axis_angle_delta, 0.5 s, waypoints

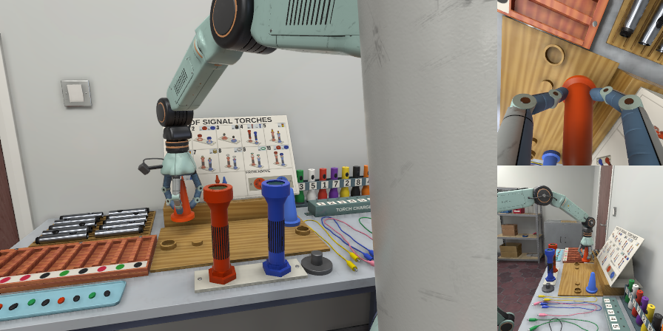R 641 128 93, 0 0 -100, 91 -42 0, 36, tips 0 -27 146, 21 12 146, -23 13 146. Base. Camera -134 303 351, 88 -43 -19, -45 -89 -3

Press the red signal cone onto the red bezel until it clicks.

position: -8.0 -0.6 9.8; gripper: 2.1; thumb: 0.0 2.1 -0.9; index: -2.5 -1.5 -1.5; middle: 2.5 -1.4 -1.4
base: 0.0 0.0 0.0
